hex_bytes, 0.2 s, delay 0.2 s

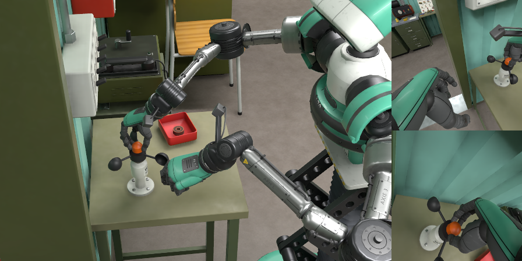R -166 1018 1233, 0 100 0, -92 0 38, 22, tips 15 28 124, 24 65 125, 6 65 125, -10 41 57, -22 41 52. L -34 928 997, -4 91 41, 99 -1 11, 44, tips 15 -6 124, 15 -87 126, 6 -44 74, -10 -40 66, -21 -40 59. Base. Camera 1176, 0 62 79, 100 0 0

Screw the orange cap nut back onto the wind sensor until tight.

7FC7F87FC7EE802A0CBFA7F97B580D7FF83380D80183680E800800800800800800800800800800800800880800800800800800800800800800800800800800800800800800800
